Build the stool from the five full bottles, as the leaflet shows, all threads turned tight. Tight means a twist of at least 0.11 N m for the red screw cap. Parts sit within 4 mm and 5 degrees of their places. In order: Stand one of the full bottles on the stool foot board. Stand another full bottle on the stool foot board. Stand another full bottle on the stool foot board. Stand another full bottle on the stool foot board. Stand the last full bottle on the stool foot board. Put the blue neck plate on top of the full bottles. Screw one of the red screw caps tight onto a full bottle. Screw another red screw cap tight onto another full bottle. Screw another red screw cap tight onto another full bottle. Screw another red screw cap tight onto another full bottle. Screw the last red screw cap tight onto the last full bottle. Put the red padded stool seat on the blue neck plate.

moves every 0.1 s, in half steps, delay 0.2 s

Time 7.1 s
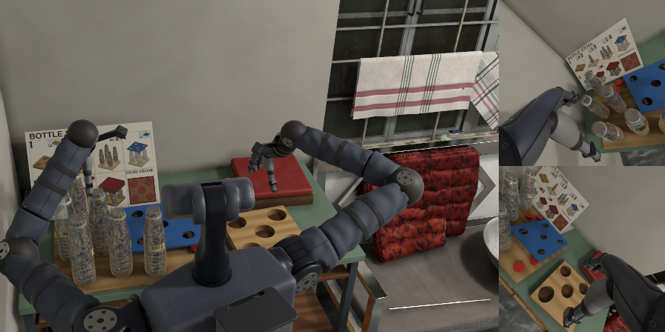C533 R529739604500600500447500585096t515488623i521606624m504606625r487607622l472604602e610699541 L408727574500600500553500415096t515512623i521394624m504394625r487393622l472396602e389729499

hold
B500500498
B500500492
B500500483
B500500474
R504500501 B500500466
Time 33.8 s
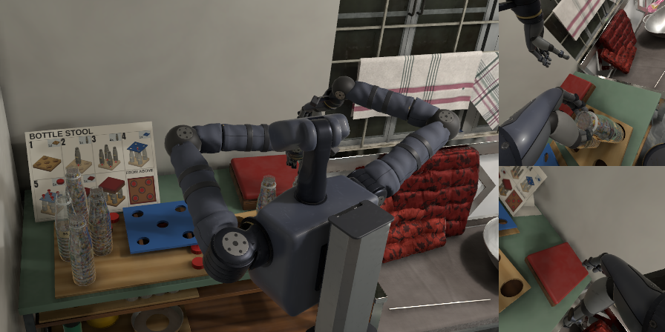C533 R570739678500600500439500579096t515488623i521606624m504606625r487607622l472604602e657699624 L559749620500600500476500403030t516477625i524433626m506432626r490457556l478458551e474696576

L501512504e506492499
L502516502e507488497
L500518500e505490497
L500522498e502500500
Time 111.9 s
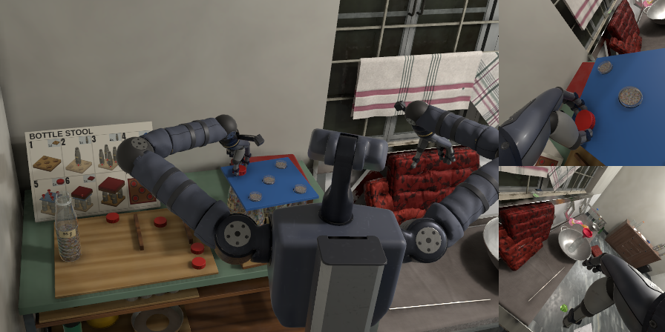C533 R661741643500600500591500542096t515488623i521606624m504606625r488607622l472604602e686691567 L513755642499600501450500413033t515478624i524430625m505430624r490457556l478458551e445702563

L496520501498588500500
L498522500496592499500
L500524500496598499500
L500524500498602502500
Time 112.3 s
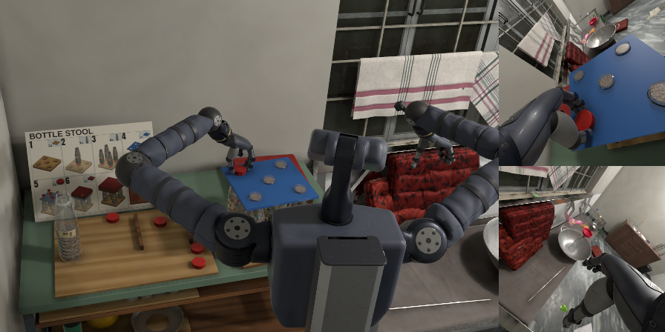C533 R661741643500600500591500542096t515488623i521606624m504606625r488607622l472604602e686692567 L512755642500600501408500462033t515478624i524430625m505430624r490457556l478458551e445714570

L500524500498602502500e558516570
L500524500496602501500e570508572
L500524502496602501500e577510567
L500524500498598502500e578508563
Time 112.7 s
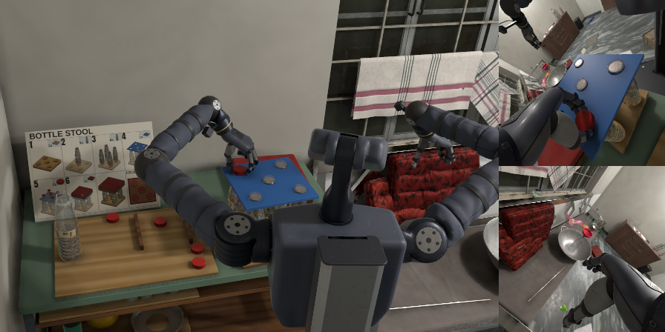C533 R661741643500600500591500542096t515488623i521606624m504606625r488607622l472604602e686691568 L513755642500600502407500536033t515478624i524430625m505430624r490457556l478458551e457717584

L498524500498590502500e570506550
L498524500498584502500e566488539
L498524498498580502500t497466489i498517496m501512496e564454526
L496524499497574504500e565434514
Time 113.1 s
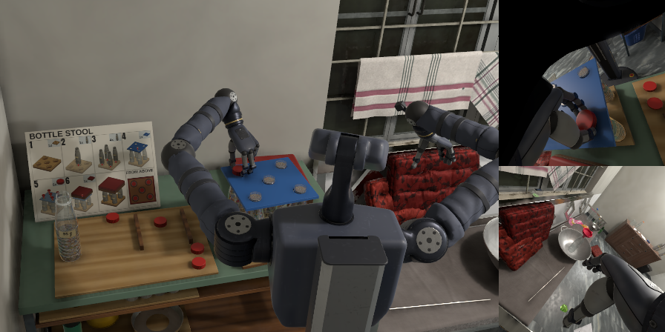C533 R661741643500600500591500542096t515488623i521606624m504606625r488607622l472604602e686691567 L513755642501600502450499587032t524479624i523430625m504434623r490457556l478458551e473715594

L494524501498570502500e564436508
L492522501498562502500e554452504
L489524502498554502500e538470501
L491522502498536500500e520488502
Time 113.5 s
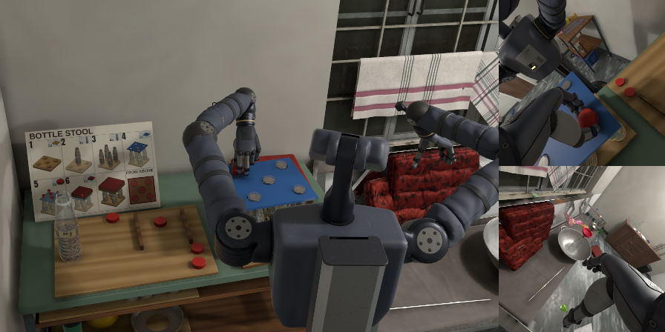C533 R661742643500600500591500542096t515488623i521606624m504606625r488607622l472604602e686692567 L513755641500600501498499600030t531478624i522430625m504436623r490457556l478458551e486701596

hold
hold
hold
hold
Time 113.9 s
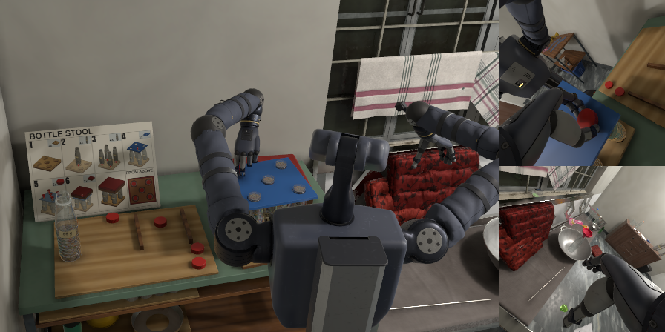C533 R661741643500600500591500542096t515488623i521606624m504606625r488607622l472604602e686691567 L513755641500600500512500599030t531478624i522429625m504435623r490457556l478458551e489698596

L493514505t494476494i500512498m501507498
L493506505500502500500t497493499i500504499m500502499e507490497
L493500503t500501500i500499500m500499500e511482496
L494494501t500503500i500498500m500498500e509482496
L492482501500500500500t500503500i500497500m500497500e512476492
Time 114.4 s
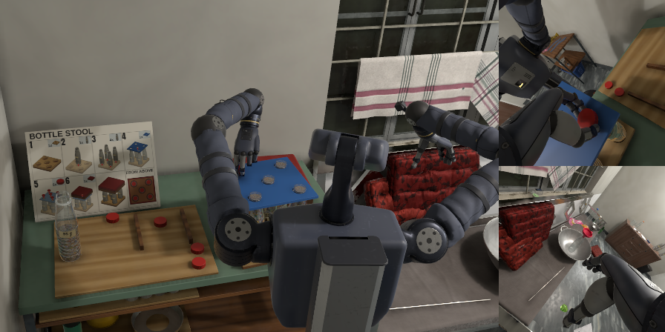C533 R661741643500600500591500542096t515488623i521606624m504606625r488607622l472604602e686692567 L513755641500600500513500599032t532478624i522428625m504435624r490457556l478458551e490696595

L480470500500492500500t499504500i500497500m500495500e512470490
L457470502500460500500t492512500i500488500m501484500r500501502l500500503e488484488
L434480504500428500500t488514501i501486500m502479501r500502506l500501504e448506484
L422490506500412500500t488510501i501490500m502485501r500501504l501503506e416526480
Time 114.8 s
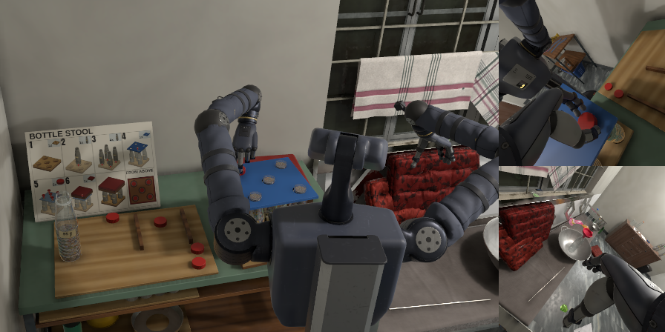C533 R661741643500600500591500543096t515488623i521606624m504606625r488607622l472604602e686691568 L509750641500600500507500600041t531482624i522424625m504429624r490457556l478458551e491692593

L418496503500410500500t492505500r500502506l501502503e401538473
L418498503500412500500t495501500r500501505l500500502e401542465
L422498502500412500500r500502503l500500502e403542455
L424500502500410500500r500500502e406542448
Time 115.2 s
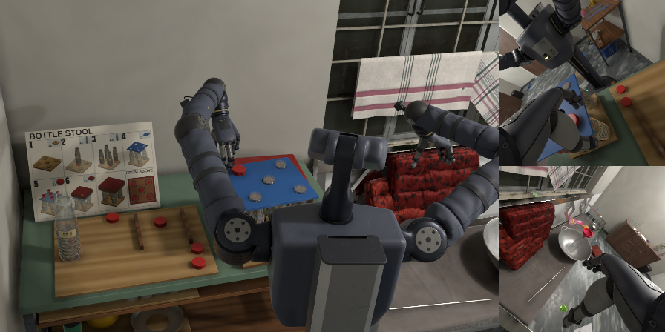C533 R660741644500600499591500543096t515488623i521606624m504606625r488607622l472604602e686692567 L492748643500600500444500583068t517495624i523412625m506411625r490459563l478460557e471699588

L422500502500410500500t499500500e414534439
L420502503500410500500l501500501e423528435
L420504503500412500500
L422510502502412500500l500501501
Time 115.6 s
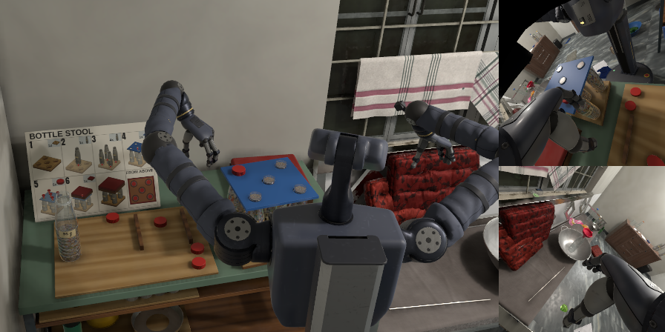C533 R661741644500600500591500542096t515488623i521606624m504606625r488607622l472604602e686691567 L475748644500600500404500529068t515495625i523412625m506411625r490460566l478460558e452706576

L426516503502412500500l500501501
L428522503500410500500e453512424
L428530503500410500500e461508426
L430538503500412500500e466518431
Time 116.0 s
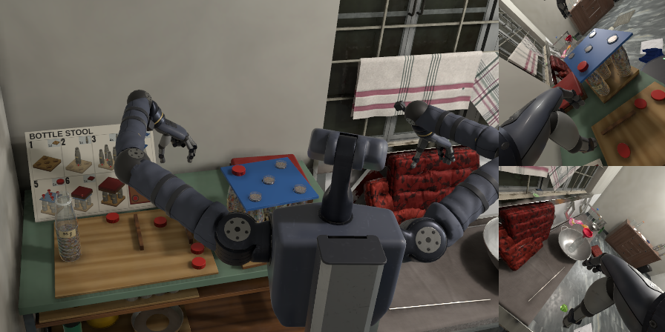C533 R661741643500600500591500542096t515488623i521606624m504606625r488607622l472604602e686691567 L458751645500600500407500462068t515495625i523412625m506411625r490460566l478461560e440710560

L435542502500416500500e471530440
L440548503502430500500
L442552504502450502500
L442556504500474502500
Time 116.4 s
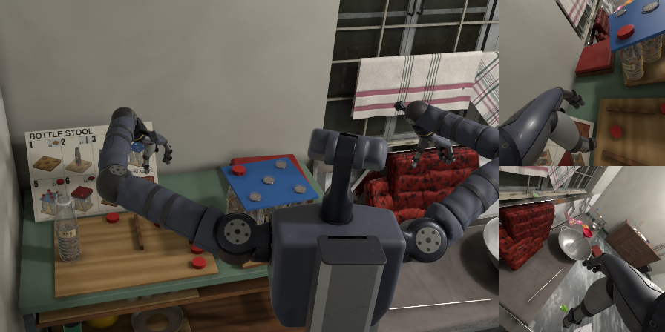C533 R661741643500600500591500542096t515488623i521606624m504606625r488607622l472604602e686691567 L443759646501600500449500414068t515495625i523412625m506411625r490460566l478461560e433715547

L444556504
L444556504
L445554502
L443554502
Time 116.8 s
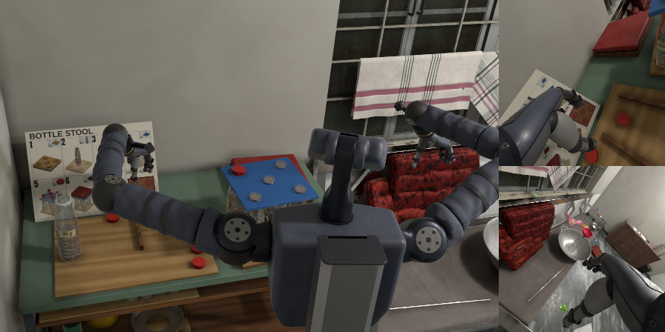C533 R661741644500600500591500542096t515488623i521606624m504606625r488607622l472604602e686691567 L431771647501600500465500406068t515495625i523412625m506411625r490460566l478461560e433719548

L444554504
L446556504
L449558503
L453562501
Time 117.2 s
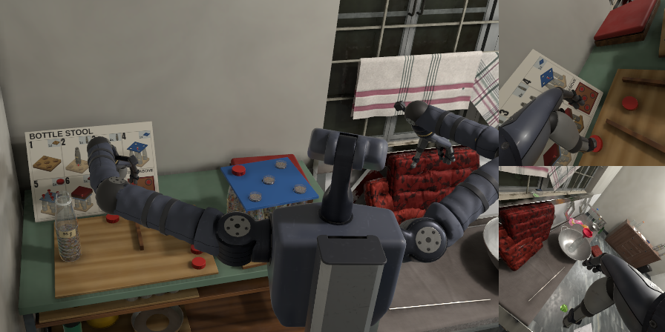C533 R661741643500600500591500542096t515488623i521606624m504606625r488607622l472604602e686691567 L418783647501600500464500407068t515495625i523412625m506411625r490460566l478461560e435724554

L461562501
L473554501
L487542502
L496522501
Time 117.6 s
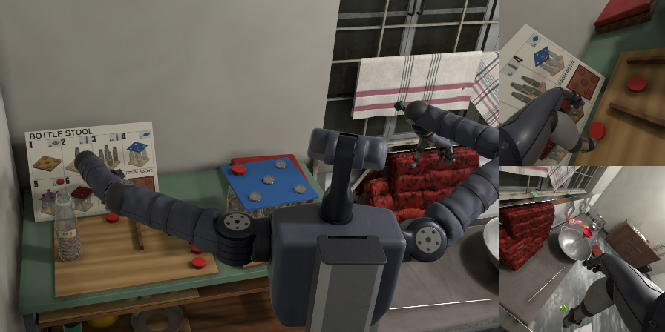C533 R661741643500600500591500542096t515488623i521606624m504606625r488607622l472604602e686691567 L409797648501600500464500407068t515495625i523412625m506411625r490460566l478461560e439733563

hold
L500500498500498500500
hold
hold
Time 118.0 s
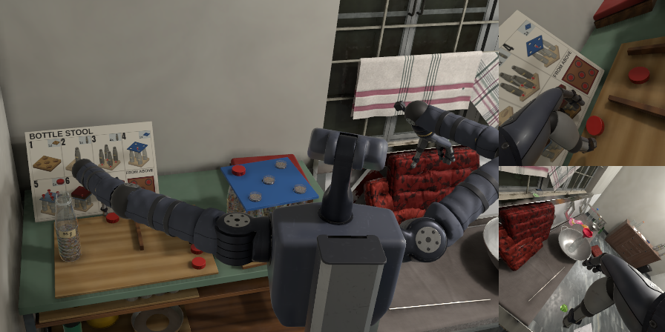C533 R661741643500600500591500542096t515488623i521606624m504606625r488607622l472604602e686691567 L408801648500600500464500407068t515495625i523412625m506411625r490460566l478461560e440735564

L498524498t500496500i500504500m500504500e504518501
L499546496i500505500m500505500e507534503
L499546496t500496500i500505500m500505500e509530506
L500530500t500496500i500505500m500505500e509522506
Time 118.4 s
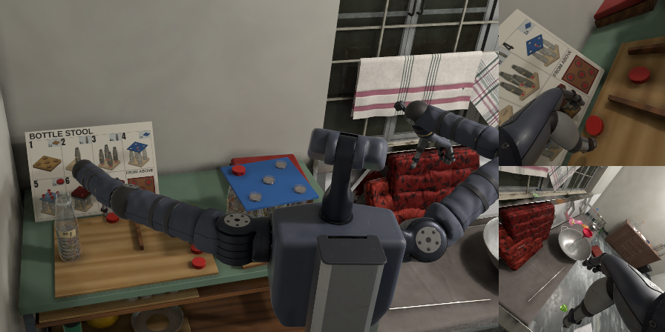C533 R661742643500600500591500542096t515488623i521606624m504606625r488607622l472604602e686691567 L408804647500600500465500406064t515493625i523414625m506413625r490460566l478461560e440738564

L500516500t500496500i500505500m500505500e506518503
L500508500t500496500i500505500m500505500
Lt500496500i500505500m500505500
Lt500496500i500505500m500505500
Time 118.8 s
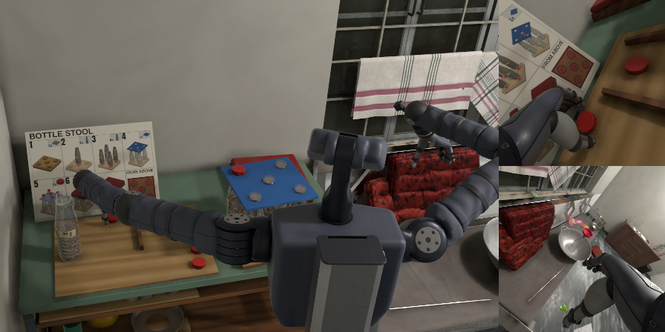C533 R661742644500600500591500542096t515488623i521606624m504606625r488607622l472604602e686692567 L407810647501600500465500406053t515488625i523421625m506420625r490460566l478461560e442742566

Lt500496500i500505500m500505500
Lt500496500i500505500m500505500
Lt500496500i500505500m500505500
Lt500495500i500505500m500505500
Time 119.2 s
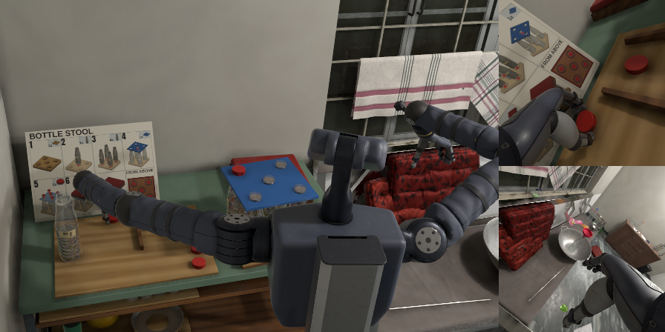C533 R661741644500600500591500542096t515488623i521606624m504606625r488607622l472604602e686692567 L407811647500600500465500406042t515484625i523427625m506426625r490460566l478461560e442742566

Lt499500500i501500500m500505500
Lt500496499i500502499m500501499
Lt501488498i499506499m500504499r500500498l501499498
Lt502480496i499509498m500506497r500500497
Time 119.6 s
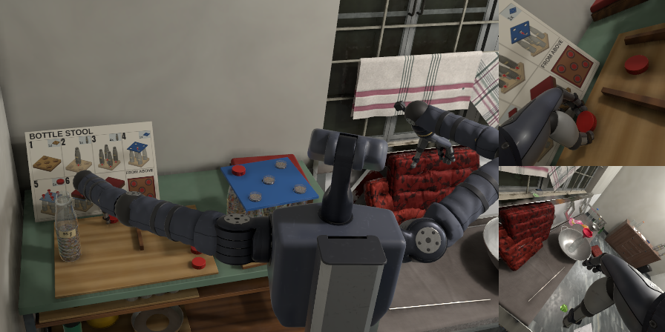C533 R661741644500600500591500542096t515488623i521606624m504606625r488607622l472604602e686692567 L407811647500600500465500406038t515483625i524429626m506431626r490460566l478461560e442742566

L502496498t501485497i499508498m500506498r500500497l501500497
L504474499t501485497i499509498m500507498r500500497l500500497
L507450497500498502500t501484497r500500497
L516440493500486502500m500508498r500500497l500500498
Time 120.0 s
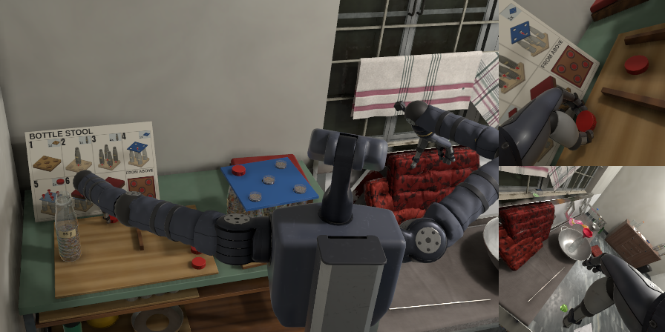C533 R661742644500600500591500542096t515488623i521606624m504606625r488607622l472604602e686692567 L408810647500600500465500406035t515481624i524430625m506430625r490460563l479461557e440741564

L528440489500472500500i499509498r500500497l501499498
L533440488500466498500t501482496i499510498l501499498
L537444487500464498500t501479496i499511498m500509497r500499497l500499498
L545450486500458498500l500500498
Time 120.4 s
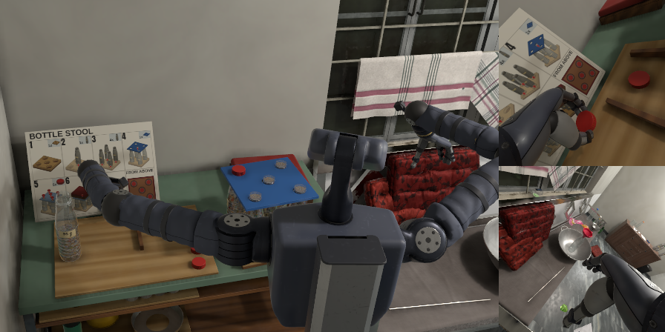C533 R661741643500600500591500542096t515488623i521606624m504606625r488607622l472604602e686692567 L412797646499600500479500402035t515481624i524430625m506431625r490460559l479460554e433731550

L550452483500452500500i498511497l500499498
L552452483498450500500t502479495m499510497r499499499
L556450482498444498500
L561446481500440498500
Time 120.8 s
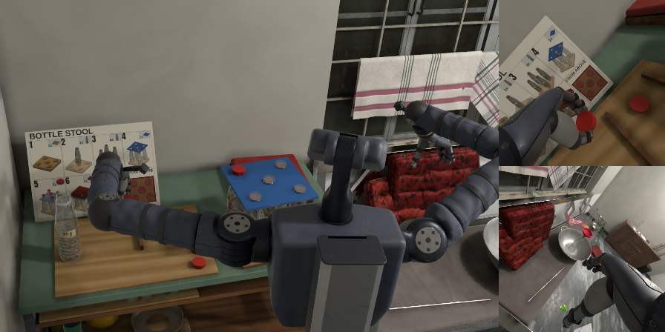C533 R661741644500600500591500542096t515488623i521606624m504606625r488607622l472604602e686692568 L422786642500600500511500401035t515480624i524431625m507431625r490459557l479459551e430727539

L567440480500436500500r500498499e503480507
L576432475498426500500e507468528
L585422471498416500500
L591420470498412500500
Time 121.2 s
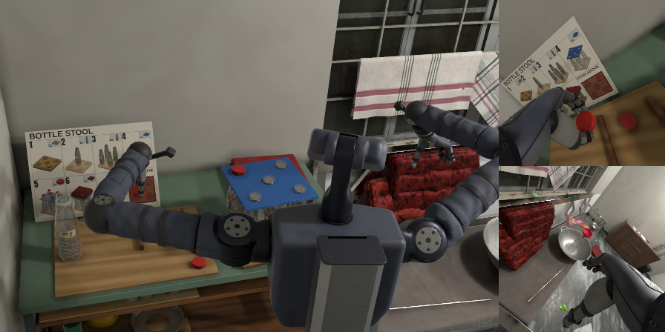C533 R661741643500600500591500542096t515488623i521606624m504606625r488607622l472604602e686691568 L436773638501600501555500416035t515480624i524431625m506431625r490457556l478458551e430723538

L593422470496410499500
L597428469496410499500e550436601
L604438466496418499500e562416591
L611452464496446499500e563408565
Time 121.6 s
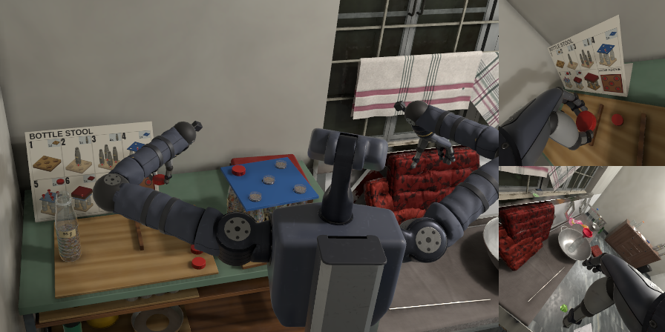C533 R661741643500600500591500542096t515488623i521606624m504606625r488607622l472604602e686691568 L455756631501600502595500468035t515480624i524431625m506431625r490457556l478458551e437712556

L615466460496476499500e561412542
L620482457494492499500e565414532
L620494457e576408526
L621498460e587410524
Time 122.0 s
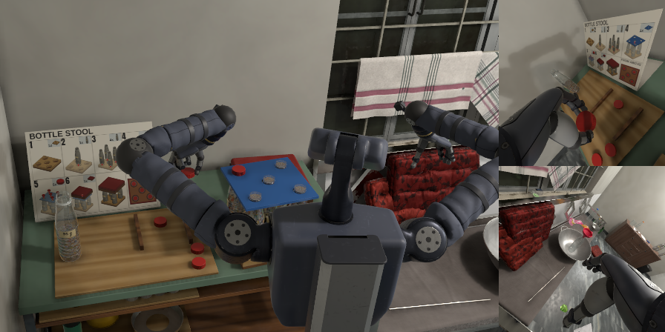C533 R661742644500600500591500542096t515488623i521606624m504606625r488607622l472604602e686691568 L479747622499600502600501501035t515480624i524431625m506431625r490457556l478458551e451693566

L621500460e593422525
L621502460e602430523
L617504461e600444521
L596506467
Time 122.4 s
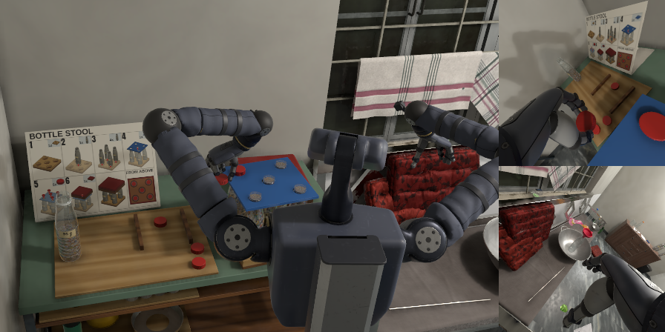C533 R661741644500600500591500542096t515488623i521606624m504606625r488607622l472604602e686691568 L505746613499600501600501502035t515480624i524431625m506431625r490457556l478458551e471675570

L568510476e560480515
L535510488e537486507
L513504496498500498500e514494501
L502500498e502500500
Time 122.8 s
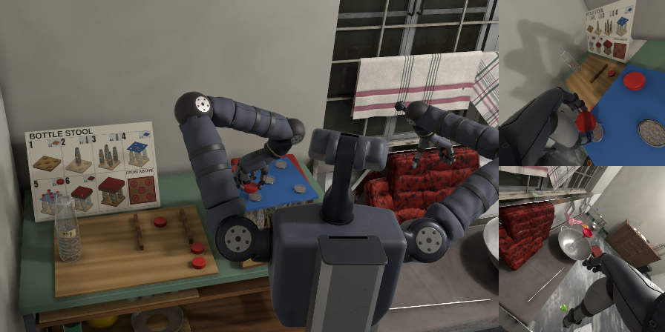C533 R661741644500600500591500542096t515488623i521606624m504606625r488607622l472604602e686691568 L522748607499600501600501502035t515480624i524431625m506431625r490457556l478458551e484669573

Le500502500
hold
R500500500
L502502500t502476494i498512497m500511496
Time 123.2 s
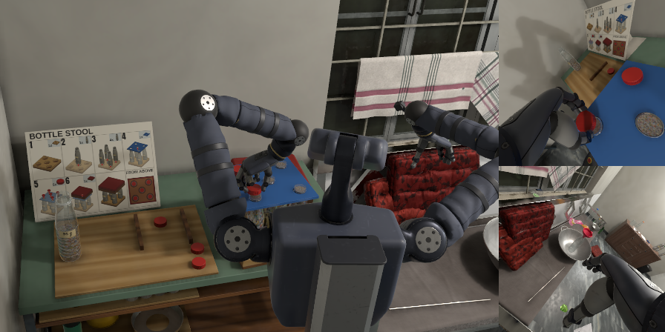C533 R661742643500600500591500542096t515488623i521606624m504606625r488607622l472604602e686692567 L523748606500600500600500502035t515480624i524431625m506431625r490457556l478458551e484669573

L504512503t502474493i498513496
L507522505i498514496m500512495
L505522505
L502518502m500512496
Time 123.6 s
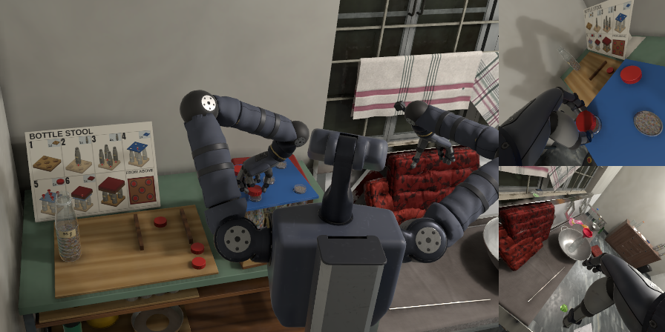C533 R661741643500600500591500542096t515488623i521606624m504606625r488607622l472604602e686691567 L524750607500600500600500502034t515480624i524431625m506431625r490457556l478458551e485670574

L500512500
L498510498
L498508498
L500508500500502500500
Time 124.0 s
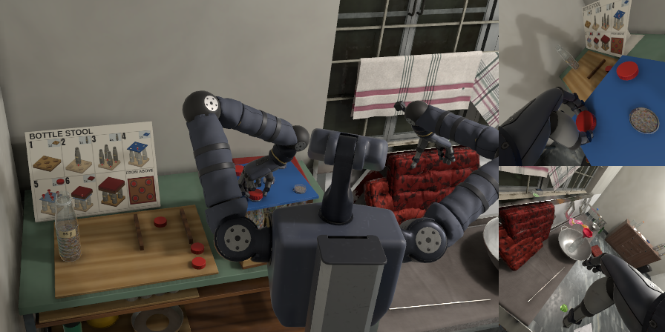C533 R661741643500600500591500542096t515488623i521606624m504606625r488607622l472604602e686691568 L524753607500600500600500502034t515480624i523431625m506431625r490457556l478458551e486671576

L500510502500520500500
L498510502500544500500
L498510502498570500500
L498510502498590500500
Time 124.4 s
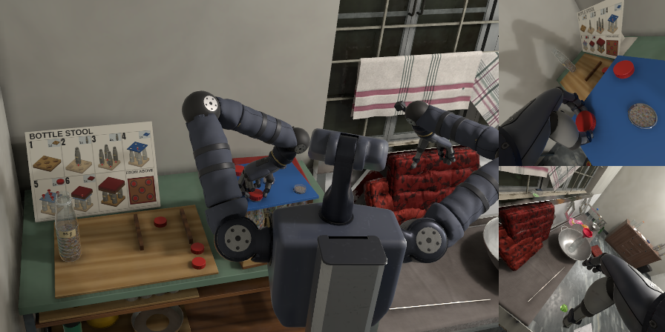C533 R661742643500600500591500542096t515488623i521606624m504606625r488607622l472604602e686691568 L524754608499600501599501486034t515480624i523431625m506432625r490457556l478458551e484671575

L498512502498598498500e431514469
L500512502498602498500e419524463
L500510500500602500500e408540458
L500510500500602500500e401556451
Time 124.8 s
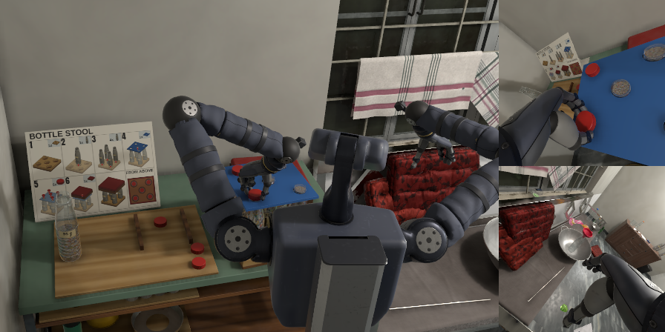C533 R661741643500600500591500543096t515488623i521606624m504606625r488607622l472604602e686691568 L524754608500600500566500425034t515481624i523431625m506432625r490457556l478458551e469674568

L500512500498602500500e400570447
L500512500498600500500e406578446
L500512498500596500500e422578451
L500512498500590500500e441570458
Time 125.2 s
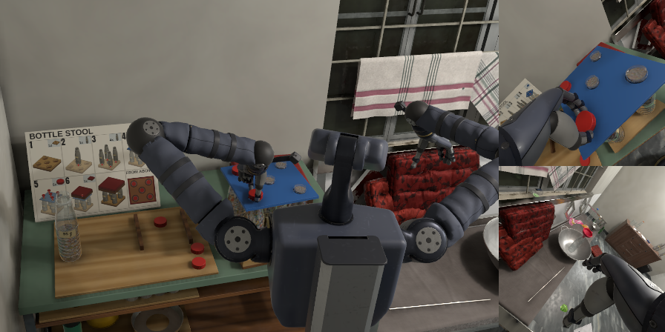C533 R661741643500600500591500542096t515488623i521606624m504606625r488607622l472604602e686691568 L525754608500600500496500400034t515481624i523431625m506432625r490457556l478458551e449687557

L500512500500586500500e457562470
L500510500498584500500e466562486
L500510500498582500500e473572505
L498512500498584500500e483578523
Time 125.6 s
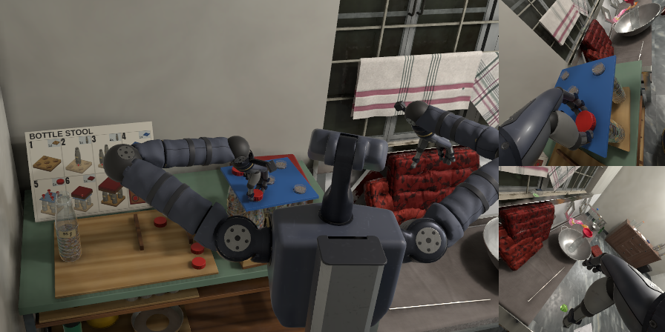C533 R661741643500600500591500542096t515488623i521606624m504606625r488607622l472604602e686691567 L525754608499600500436500423034t515481624i523431625m506432625r490457556l478458551e439700551

L498512500498588500500e494566533
L498512500498592500500
L498512498498598500500
L498512498498602500500
